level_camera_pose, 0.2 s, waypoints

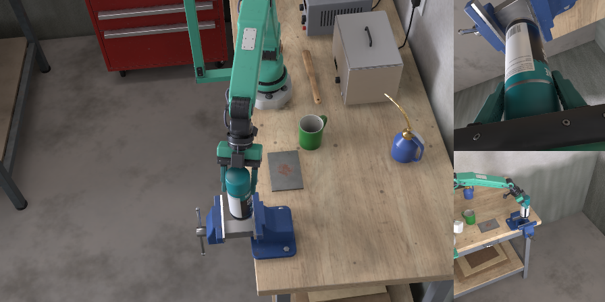R -65 1296 860, -8 86 -50, 99 0 -16, 65. Camera 1564, -6 80 60, 100 7 0
R484824465492586450599500484065

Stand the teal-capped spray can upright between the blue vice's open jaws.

R481826466491586450598500482050
